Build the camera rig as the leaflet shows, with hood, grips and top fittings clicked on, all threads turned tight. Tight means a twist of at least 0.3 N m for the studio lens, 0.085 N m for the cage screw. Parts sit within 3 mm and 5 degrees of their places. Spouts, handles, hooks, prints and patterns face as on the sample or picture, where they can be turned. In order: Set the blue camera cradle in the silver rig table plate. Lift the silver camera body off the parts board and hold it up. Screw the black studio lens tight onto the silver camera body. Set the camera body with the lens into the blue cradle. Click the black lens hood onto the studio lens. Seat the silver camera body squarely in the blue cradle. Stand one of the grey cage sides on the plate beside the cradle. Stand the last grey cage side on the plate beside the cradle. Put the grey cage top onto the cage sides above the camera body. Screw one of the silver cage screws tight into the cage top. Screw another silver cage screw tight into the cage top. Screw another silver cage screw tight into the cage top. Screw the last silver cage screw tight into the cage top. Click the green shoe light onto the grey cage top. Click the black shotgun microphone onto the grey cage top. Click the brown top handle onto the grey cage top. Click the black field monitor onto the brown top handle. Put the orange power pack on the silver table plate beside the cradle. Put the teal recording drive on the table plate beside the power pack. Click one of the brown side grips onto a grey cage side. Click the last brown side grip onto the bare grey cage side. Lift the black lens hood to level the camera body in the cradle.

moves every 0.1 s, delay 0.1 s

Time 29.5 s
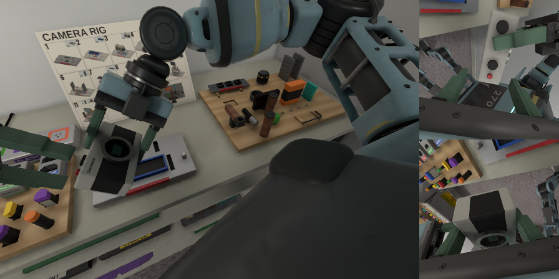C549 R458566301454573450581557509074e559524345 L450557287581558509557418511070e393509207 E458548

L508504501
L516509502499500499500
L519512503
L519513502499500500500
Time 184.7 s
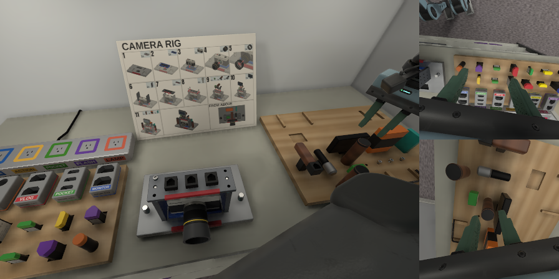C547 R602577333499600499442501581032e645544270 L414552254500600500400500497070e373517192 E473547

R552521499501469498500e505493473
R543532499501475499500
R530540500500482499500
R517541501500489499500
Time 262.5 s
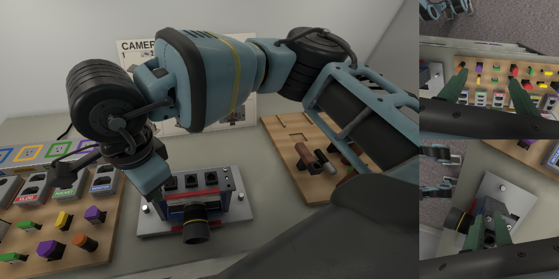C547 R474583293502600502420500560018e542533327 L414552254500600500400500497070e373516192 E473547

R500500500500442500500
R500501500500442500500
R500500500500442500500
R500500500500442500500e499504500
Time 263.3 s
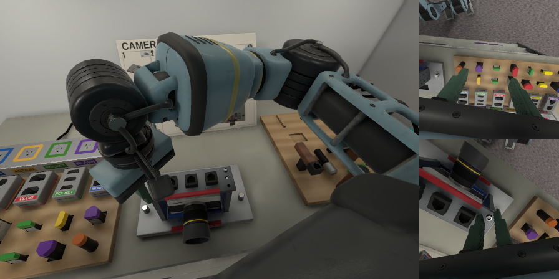C547 R474583293502600501452502412018e542537328 L414552254500600500400500497070e373516192 E473547

R500500500500463500500
R500500500500479500500
hold
hold
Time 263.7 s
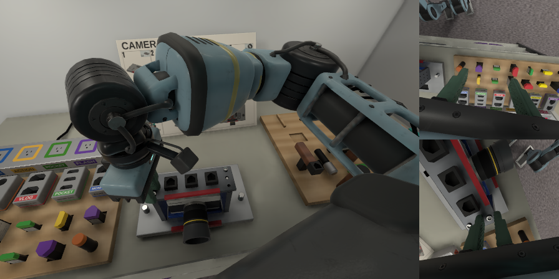C547 R475583293502600501495501400018e542538328 L414552254500600500400500497070e373516192 E473547

hold
R500500500500514500482
R500500500500530500500
R501500500500545500500
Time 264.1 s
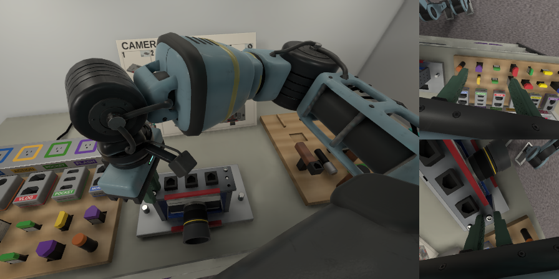C547 R475583292502600501481502402010e542538328 L414552254500600500400500497070e373516192 E473547

R501500500500554500500e502493500
R500500500500558499500
R500500500500559499500
R500500500500559500500
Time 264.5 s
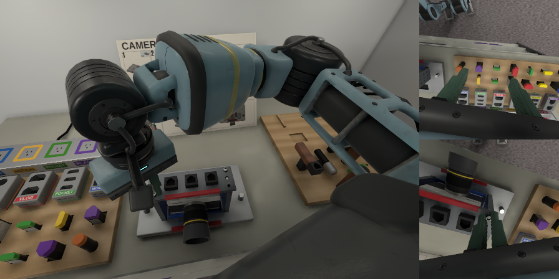C547 R475583293502600501417503444009e542536328 L414552254500600500400500497070e373516192 E473547

R500500500501556500500
R500501500500543500500
R500501500500528500500
R500501500500521500500
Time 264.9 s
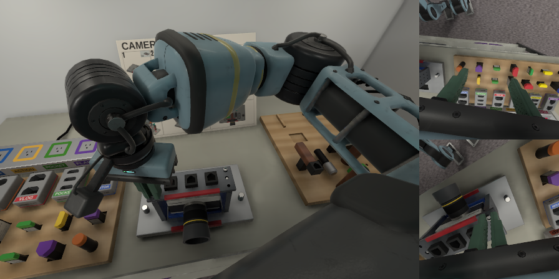C547 R475583293502600502400502507008e542535328 L414552254500600500400500497070e373516192 E473547

R500500500500497500500
hold
hold
hold
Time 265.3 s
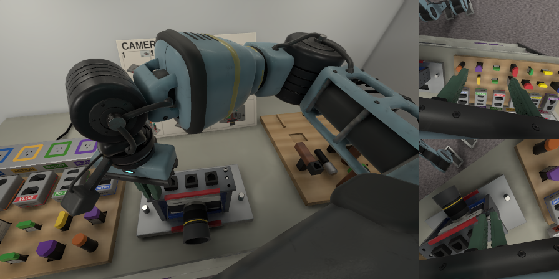C547 R475583293502600501401502514008e542535328 L414552254500600500400500497070e373516192 E473547

hold
R500500500500512500500
R500500500500526500500
R499501499501539500500
R499501499501547499500
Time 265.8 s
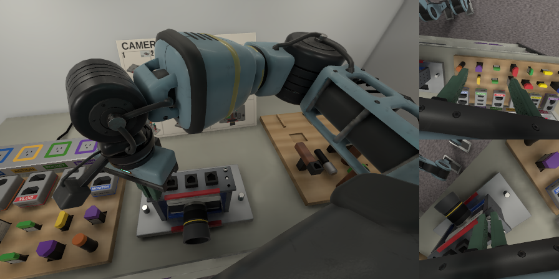C547 R475583293502600501405502531008e542534328 L414552254500600500400500497070e373516192 E473547

R499501499500550500500e499494499
R499501499500550500500
R499501500500543500500
R500501500500534500500
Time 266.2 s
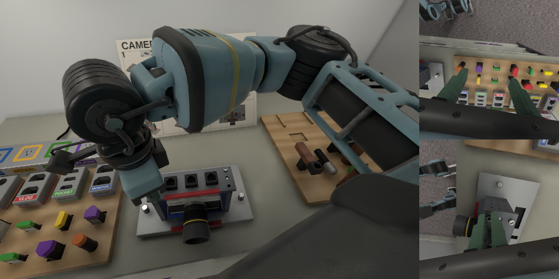C547 R475583292503600502455499589009e542532327 L414552254500600500400500497070e373516192 E473547

R500501500500519500500
R500501500500507500500
hold
hold
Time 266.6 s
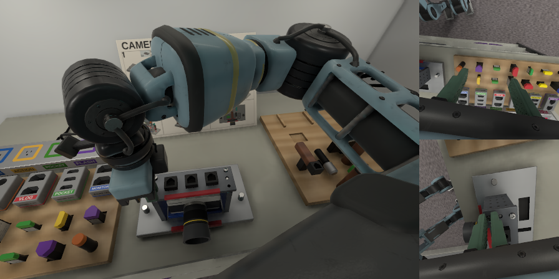C547 R475583292503600502477499597008e542531327 L414552254500600500400500497070e373516192 E473547

R500501500500509500500
R500501500500517500500
R500501500500513500500
R501501500500505500500
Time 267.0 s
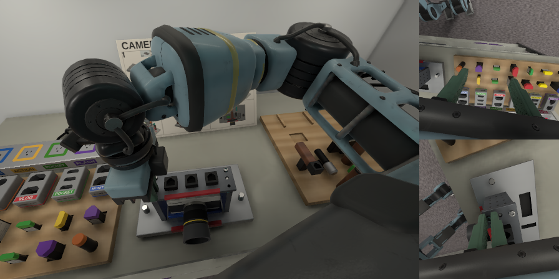C547 R475583292503600502492498600008e542531327 L414552254500600500400500497070e373516192 E473547

hold
hold
R500501500500509500500
R500501500500517500500
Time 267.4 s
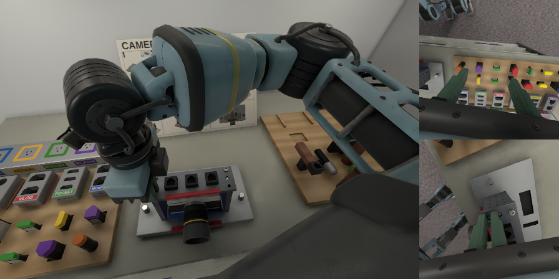C547 R475583292502600502496498600008e542531327 L414552254500600500400500497070e373516192 E473547

R500501500500513500500
hold
hold
R500501499500500500510
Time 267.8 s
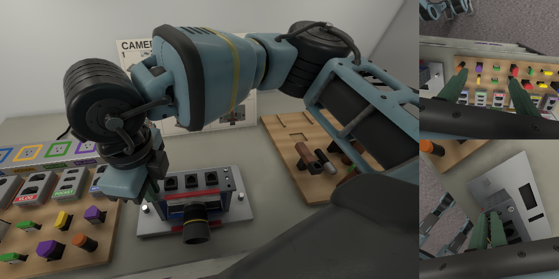C547 R475583292502600502512498599008e542531327 L414552254500600500400500497070e373516192 E473547

hold
hold
R500500500
R500498500
R500489500e500490499
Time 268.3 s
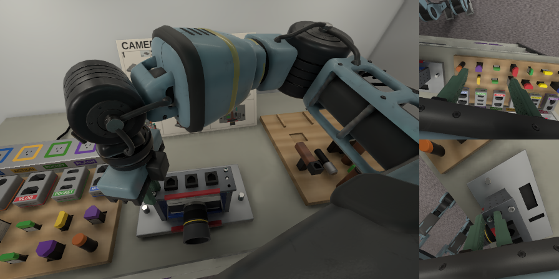C547 R475583292502600502512498599018e542531327 L414552254500600500400500497070e373516192 E473547

R500477500
R500465500
R501457500500499500515
R501453500
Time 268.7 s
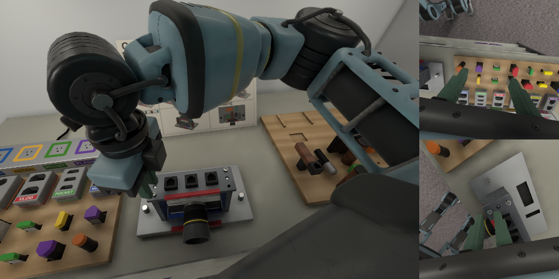C547 R475577292502600502512498599018e542525326 L414552254500600500400500497070e373516192 E473547

R500454500
R500459500e500473491
R500467499e503470490
R500486499e503480493
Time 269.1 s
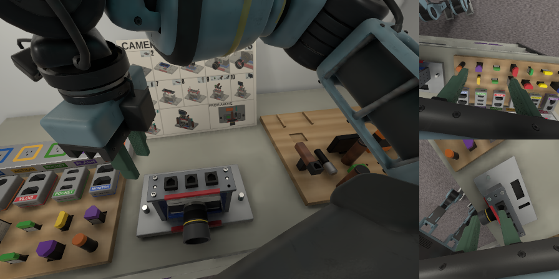C547 R475555292502600502511498599033e543515323 L414552254500600500400500497070e373516192 E473547

R500503500
R500508501
hold
hold
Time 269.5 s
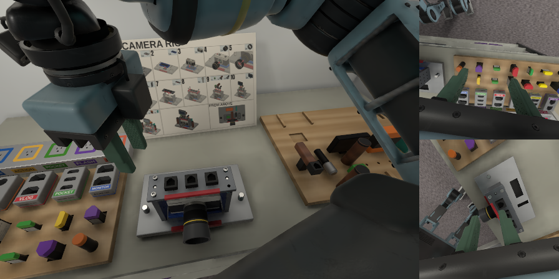C547 R475553292502600502511498599033e544510322 L414552254500600500400500497070e373516192 E473547

hold
B499498501
B495494505
B490487511
B486480517
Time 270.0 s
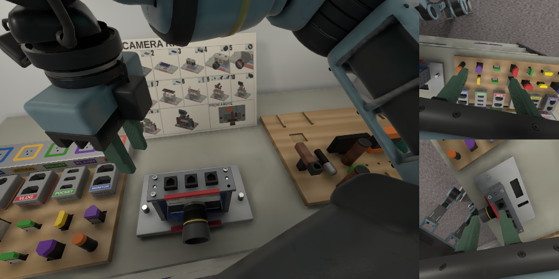C547 R475553292502600502511498599033e544510322 L414552254500600500400500497070e374516192 E473547

R503499499 B481474522
B478470526
B476467529
B475465530
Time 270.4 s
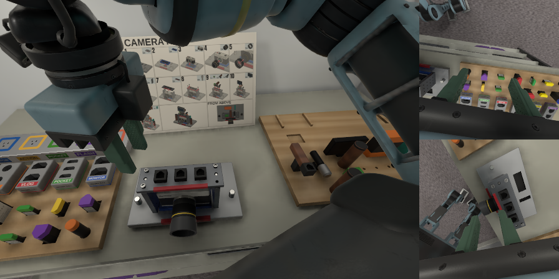C547 R475553292502600502511498599033e544510322 L414552254500600500400500497070e373516192 E473547

B475465530
B476466529
B478469527
B481474522
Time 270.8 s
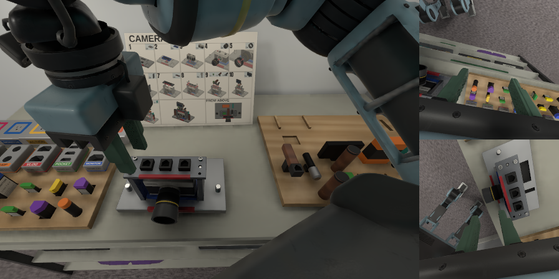C547 R475553292502600502511498599033e543510322 L414552254500600500400500497070e373516192 E473547

B485479518
B490485513
B495492507
hold
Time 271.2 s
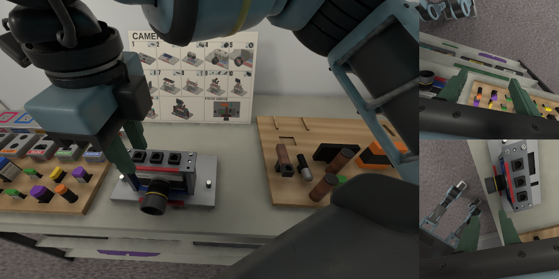C547 R475553292502600502511498599033e543510322 L414552254500600500400500497070e373517192 E473547

hold
hold
hold
hold
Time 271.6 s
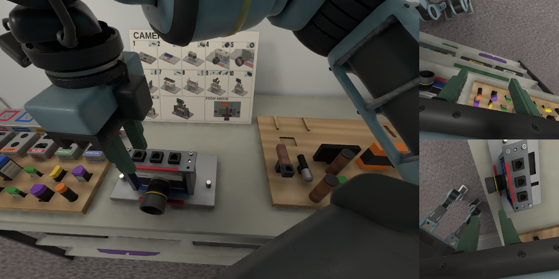C547 R475553292502600502511498599033e544510322 L414552254500600500400500497070e373516192 E473547

hold
hold
R505491501500498500500
R513483504500496500500
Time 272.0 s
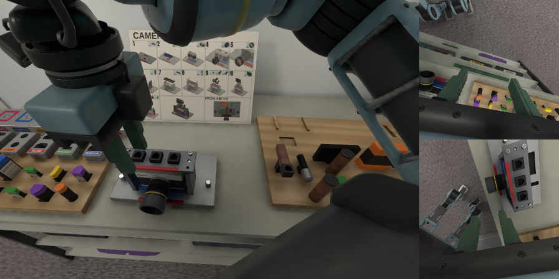C547 R475553292502600502511498599033e544510322 L414552254500600500400500497070e373516192 E473547

R528488509500491500500
R542498513500486500500
R553505517501483500500e554510510
R557507518501482500500e563505504
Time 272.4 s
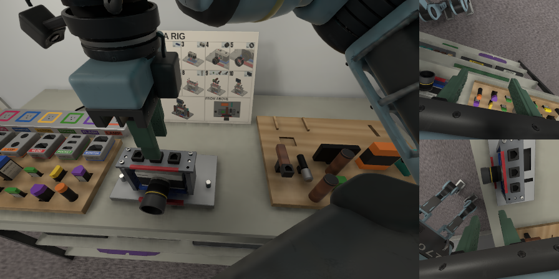C547 R483549295502600502502498600033e554511325 L414552254500600500400500497070e373516192 E473547

R558508517500481500500e565509500
R558509515500481500500e563517497
R558511514500482500500e562523493
R559512513500482499500e561524487
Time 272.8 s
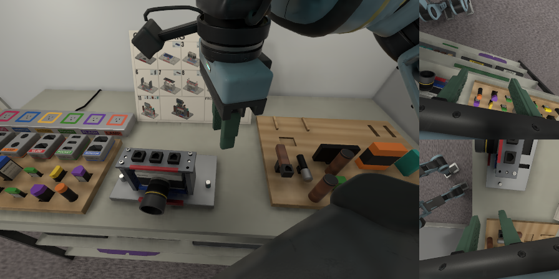C547 R510552303501600502471498596033e582516325 L414552254500600500400500497070e373517192 E473547

R559512512501482499500e561523480
R559513511501482499500
R558513510500483499500
R558514509500483499500
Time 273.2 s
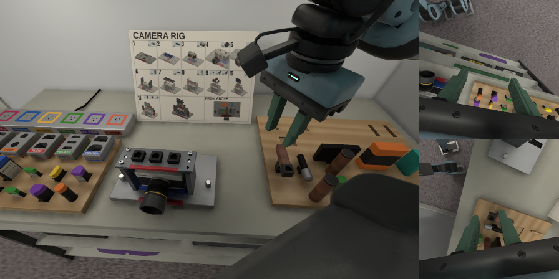C547 R536557308500600502446499584033e609526317 L414552254500600500400500497070e373516192 E473547

R558515508501483500500
R559516506501483499500
R559516505500483499500
R559517505500483499500
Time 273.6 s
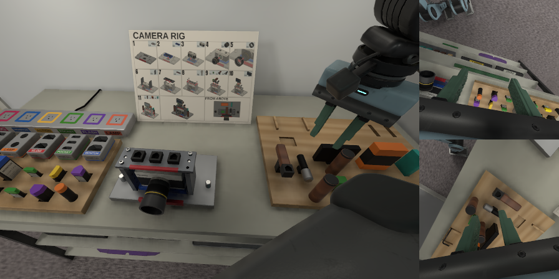C547 R561564311500600501427499568033e632537297 L414552254500600500400500497070e373516192 E473547

R559518504501483499500
R559518503501483499500
R558518501500484499500e516499437
R557519501500484499500e510489440
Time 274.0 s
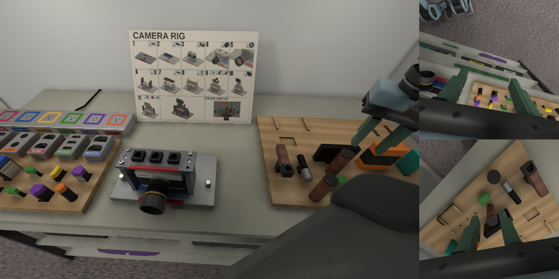C547 R586572313500600501412499548033e645542269 L414552254500600500400500497070e373516192 E473547

R558519500500484499500e505492447
R558520500501484499500e501500457
R556523500501485499500e499503466
R553527499500486499500e498503474
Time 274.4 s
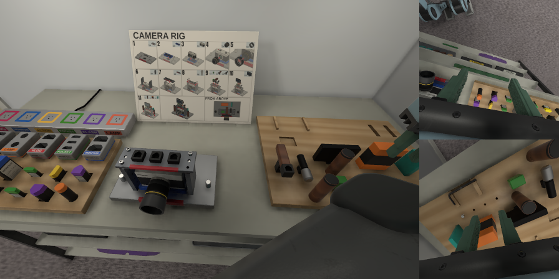C547 R608579313499600500404499529033e648539246 L414552254500600500400500497070e373516192 E473547

R543533499500488499500e498504482
R532538500500491499500e499506488
R519539501501494499500e499506495
R509535501e500504497
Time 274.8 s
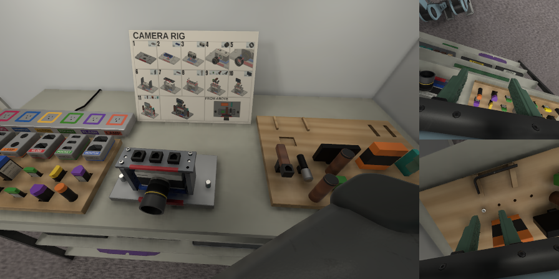C547 R630594312499600499400499509033e648541237 L414552254500600500400500497070e373516192 E473547

R503527501e500504501
R500519501500500500500e500504503
R499511500e500502502
hold
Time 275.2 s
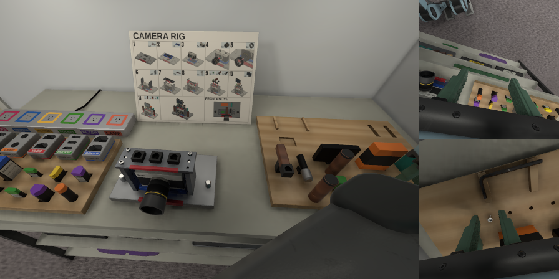C547 R633607312500600500400500507033e648543237 L414552254500600500400500497070e373516192 E473547

hold
hold
R501504506500499500500
R502508510499498499500
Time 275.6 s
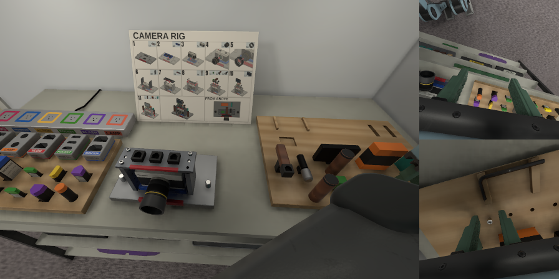C547 R632608312500600500400500507033e648543237 L414552254500600500400500497070e373516192 E473547

R502509509
R501508505
R500505502
hold
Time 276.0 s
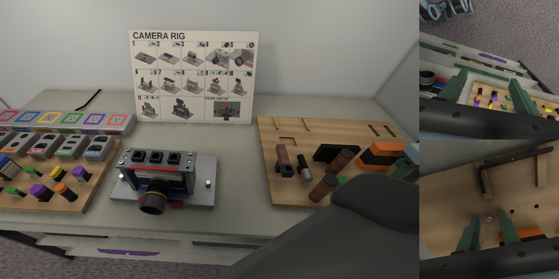C547 R633611316501600499400501505033e648543241 L414552254500600500400500497070e373516192 E473547

R500500500
R500500500500500500468
hold
hold
